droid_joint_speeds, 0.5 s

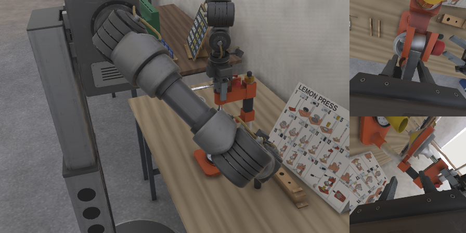R joints 45 45 -97 88 6 32 80, 464 -125 224, 18 96 -20, -79 26 55, 56. L joints 96 -1 -114 109 -66 -2 23, 404 15 313, 0 0 -100, 8 -100 0, 50. Torso joints 904. Base. Camera 24 -1080 973, 16 82 -54, 97 -23 -6

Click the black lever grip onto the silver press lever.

[0.07, -0.05, -0.25, -0.28, -0.01, -0.08, -0.53, 0.49, 0.00, 0.00, 0.00, 0.00, 0.00, 0.00, 0.00, 0.55, 0.002, 0.000, 0.000, 0.000]
